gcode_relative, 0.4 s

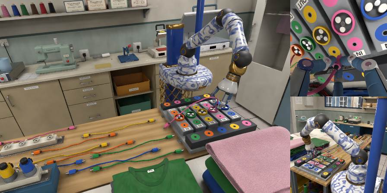R 564 -98 120, -4 -33 -94, 87 45 -20, 10, tips 0 -14 144, 10 5 143, -12 6 144. Base. Camera 1179 -639 612, -85 22 -48, 29 96 -7

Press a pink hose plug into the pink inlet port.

G91 G1 X0.0 Y0.0 Z0.0 A0.0 B0.0 C0.0 S10.3
M100 (thumb) 0.0 0.1 -1.0
M100 (middle) 0.0 0.0 -1.0
M100 (base) 0.1 4.9 0.0
